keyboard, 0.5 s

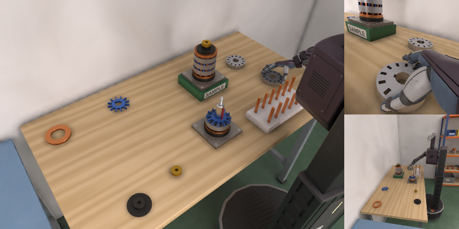R 491 872 1087, -45 80 -40, -78 -13 61, 81, tips 16 -6 104, 24 99 100, 3 99 101, -11 96 99, -23 90 84. Base. Camera 891, 0 72 69, 100 0 0

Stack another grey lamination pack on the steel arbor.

> r2 x1 index 0 1 -1
